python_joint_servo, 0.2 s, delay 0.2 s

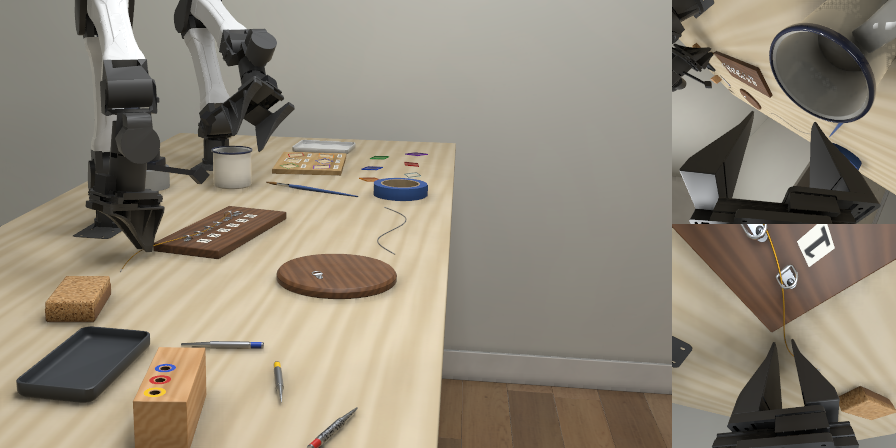R joints -58 -6 133 50 97 64, 191 -474 20, -8 -11 -99, 85 -53 -1, 20. L joints 48 -29 144 13 76 30, 215 37 109, 33 -73 -60, 52 67 -52, 75. Camera 753 -1812 432, -18 95 -26, 98 19 1
right.servo_j([-1.007, -0.106, 2.319, 0.878, 1.699, 1.116])
right.gripper.move(0.020)
left.servo_j([0.829, -0.499, 2.520, 0.223, 1.321, 0.523])
left.gripper.move(0.075)

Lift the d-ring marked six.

right.servo_j([-1.007, -0.118, 2.302, 0.936, 1.700, 1.099])
